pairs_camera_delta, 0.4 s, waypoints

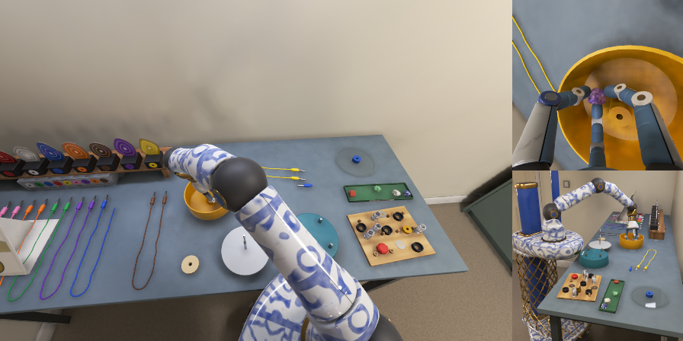R -142 81 832, 36 44 82, -85 53 8, 23, tips 0 -20 146, 17 10 146, -17 9 146. Base. Head 19 52. Camera 753, 0 -61 -79

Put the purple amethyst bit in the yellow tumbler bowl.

position x=+0 y=+13 z=+17 grip=-15 thumb thumb_x=+0 thumb_y=+1 thumb_z=+0 index index_x=-1 index_y=-1 index_z=+0 middle middle_x=+1 middle_y=+0 middle_z=+0 | base forward=+0 left=+0 turn_left=+0.0
